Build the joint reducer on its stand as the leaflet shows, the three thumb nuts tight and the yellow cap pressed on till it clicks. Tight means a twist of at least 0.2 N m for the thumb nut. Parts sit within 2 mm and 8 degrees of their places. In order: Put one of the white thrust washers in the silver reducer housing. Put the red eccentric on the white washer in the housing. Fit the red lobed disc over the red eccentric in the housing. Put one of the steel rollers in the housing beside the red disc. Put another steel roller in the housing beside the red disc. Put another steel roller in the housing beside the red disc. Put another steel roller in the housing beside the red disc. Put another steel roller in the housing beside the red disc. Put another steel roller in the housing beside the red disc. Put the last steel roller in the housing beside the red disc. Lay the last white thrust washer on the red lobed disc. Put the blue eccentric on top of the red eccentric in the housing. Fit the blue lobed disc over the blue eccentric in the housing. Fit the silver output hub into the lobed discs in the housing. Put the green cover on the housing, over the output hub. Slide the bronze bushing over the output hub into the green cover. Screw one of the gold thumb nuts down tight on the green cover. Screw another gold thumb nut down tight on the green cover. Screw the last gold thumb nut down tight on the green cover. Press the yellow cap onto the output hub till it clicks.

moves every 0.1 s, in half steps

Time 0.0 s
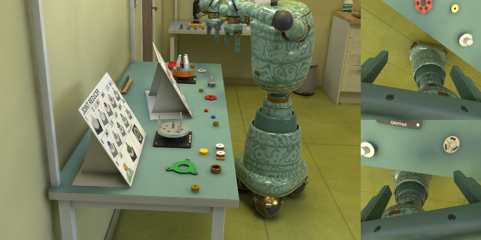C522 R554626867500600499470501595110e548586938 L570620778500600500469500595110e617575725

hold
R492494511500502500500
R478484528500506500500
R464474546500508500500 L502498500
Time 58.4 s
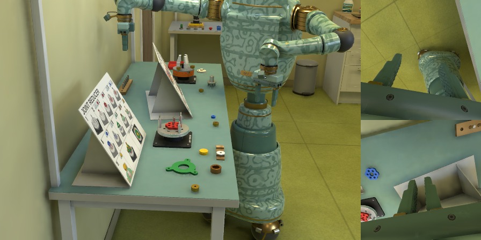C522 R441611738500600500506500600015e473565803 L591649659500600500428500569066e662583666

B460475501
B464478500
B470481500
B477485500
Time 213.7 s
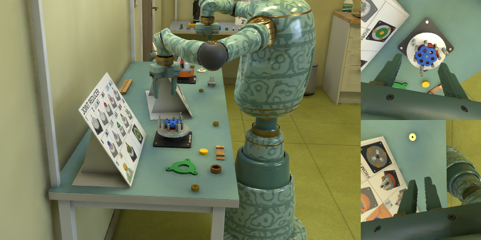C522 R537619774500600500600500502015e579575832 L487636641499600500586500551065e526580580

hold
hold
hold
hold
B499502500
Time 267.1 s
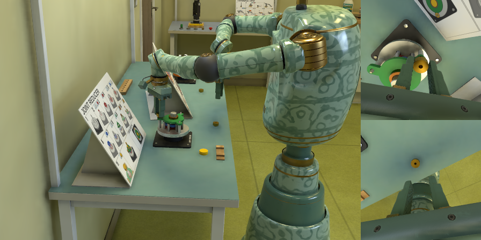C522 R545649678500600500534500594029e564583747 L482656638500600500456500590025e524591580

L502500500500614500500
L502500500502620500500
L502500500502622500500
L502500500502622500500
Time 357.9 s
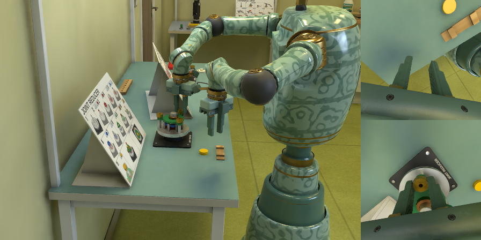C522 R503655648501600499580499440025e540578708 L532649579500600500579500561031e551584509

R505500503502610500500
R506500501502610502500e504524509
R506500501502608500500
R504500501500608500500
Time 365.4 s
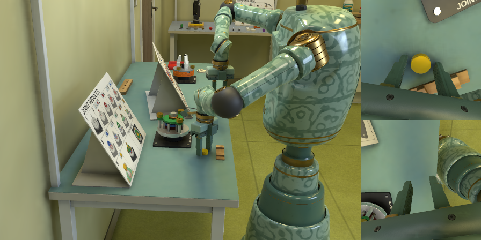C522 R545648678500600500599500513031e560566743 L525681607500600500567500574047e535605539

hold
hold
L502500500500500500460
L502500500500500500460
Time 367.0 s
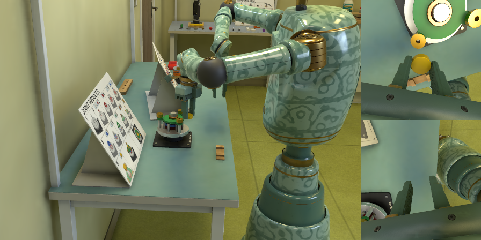C522 R545649678500600500599499513031e560566743 L508650625501600499561500579032e524587553

L431464575502492502500
L439482565502492502500
L458502546502494502500
L476518526
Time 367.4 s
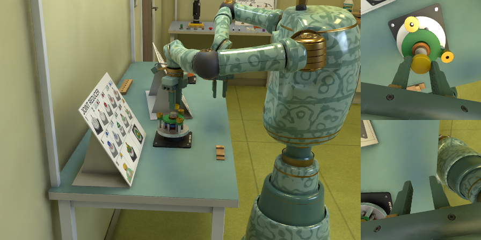C522 R545649678500600500599499513031e560566743 L497647637501600500557500582032e522585569

L490520508
L498512500
hold
hold
hold
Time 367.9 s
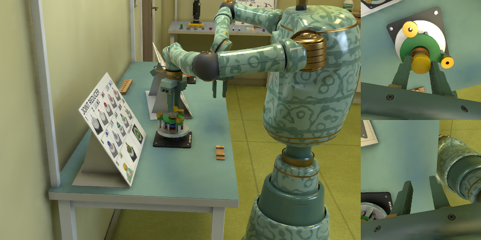C522 R545649678500600500599500513031e560566743 L496649638500600500557500582032e523587570

L500502500
L498506498
L498508498
L500508498
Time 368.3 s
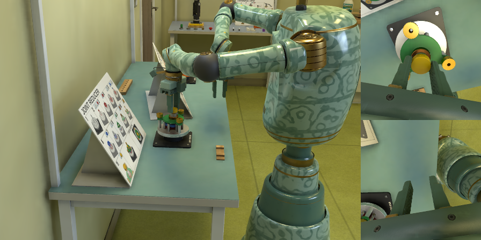C522 R545649678500600500599500513031e560566743 L496651637500600500557500582032e523587570

L502506500
L502506500
L500504500
L500504500
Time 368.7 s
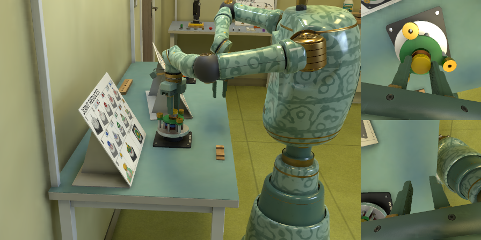C522 R545649678500600500599500513031e560566743 L496652637500600500557500582032e523588571

L502506500
L502510500
L500512500
hold
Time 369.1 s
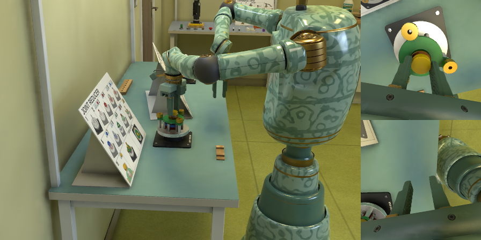C522 R545649678500600500599500513031e560566743 L496653637500600500557500582032e523589571

hold
hold
L500504500
hold
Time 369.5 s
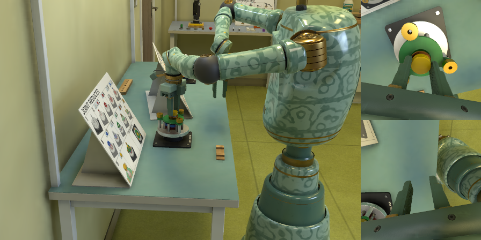C522 R545649678500600500599500513031e560566743 L496653637500600500557500582032e523589571

L500506498
L500510498
hold
L500510500
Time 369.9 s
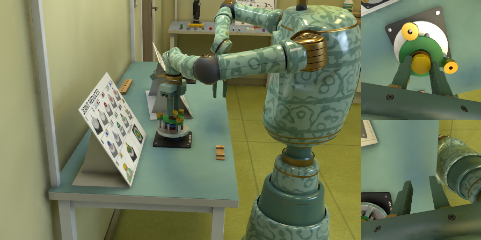C522 R545648678500600500599500513031e560566743 L496654637500600500557500582032e523589571

hold
hold
L502504498
L502500498
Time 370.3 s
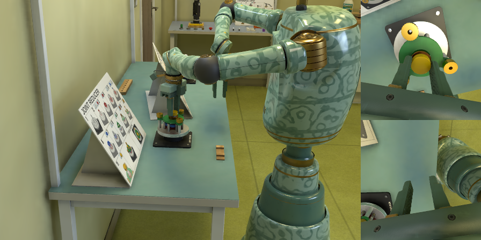C522 R545649678500600500599500513031e560566743 L496654637499600500557500582032e523589571

L502496498
L502494498
hold
L500494500
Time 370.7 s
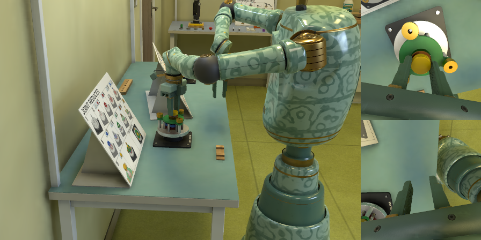C522 R545649678500600500599500513031e560566743 L496653637500600500557500582032e523589570

hold
hold
L502500500
L502502500
hold
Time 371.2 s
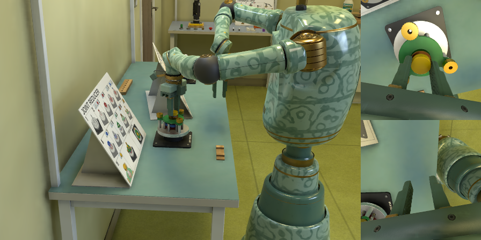C522 R545649678500600500599500513031e560566743 L496654637500600500557500582032e523589571

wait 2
L500500498500500500510
L500500498500500500506
hold
L502498500
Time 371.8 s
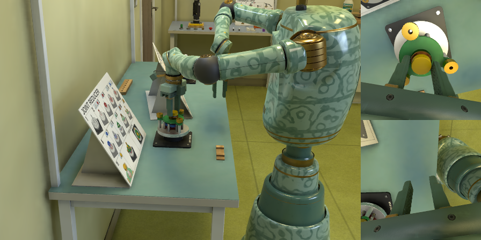C522 R545649678500600500599500513031e560566743 L496654637500600500557500582038e523589570

hold
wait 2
L500478498500500500522
L503460495
L512454480
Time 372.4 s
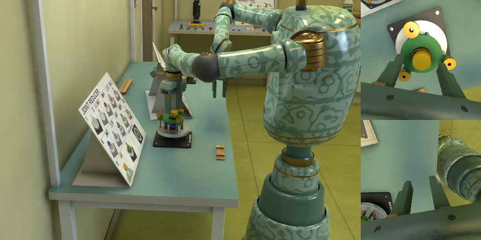C522 R545649678500600500599499513031e560566743 L496649637500600500557500582060e523587570

L525464458
L540482429
L552498407
L559506396
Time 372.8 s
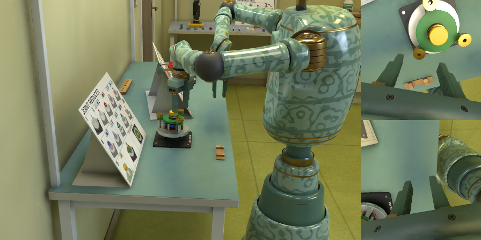C522 R545649678501600500599499513031e560566743 L504645623499600501557500582060e524583554

L560508398e532506396
L553510411e535508411
L541510431e530506433
L529512451
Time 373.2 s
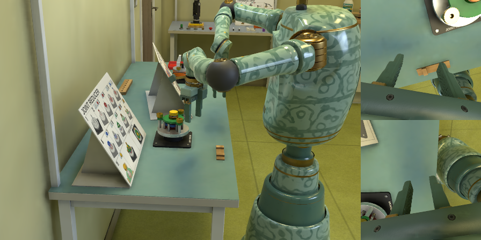C522 R545648678500600500599500513031e560566743 L515647605499600501557500582060e531584535

L519512469
L509508486
hold
hold
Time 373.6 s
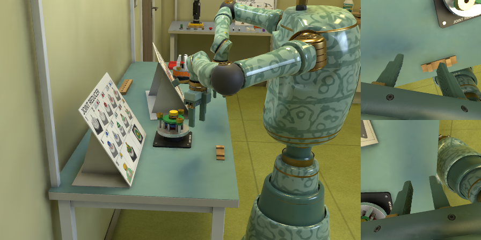C522 R545649678500600500599500513031e560566743 L517649601500600500557500582060e533585531

hold
hold
hold
hold
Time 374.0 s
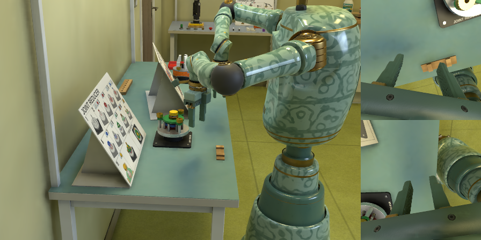C522 R545649678500600500599500513031e560566743 L517649601500600500557500582060e533585531

hold
hold
hold
hold
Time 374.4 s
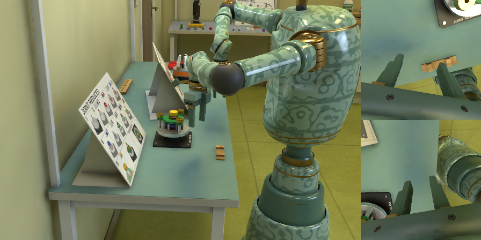C522 R545649678500600500599500513031e560566743 L517649601500600500557500582060e533585531

done
